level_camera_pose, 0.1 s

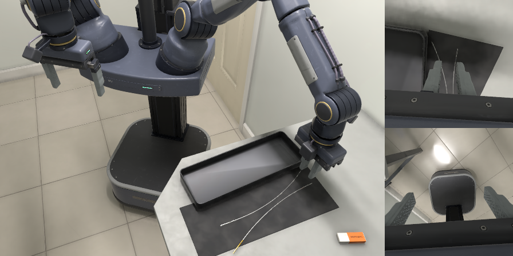R -280 490 605, 0 100 0, -97 0 26, 110. L 296 672 487, 0 100 1, 48 1 -88, 22. Camera 731, 0 73 69, 100 0 0
R430623401500600500403500526110 L574668372500600501548501412022

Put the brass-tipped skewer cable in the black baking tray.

L576673370500600500545500411022
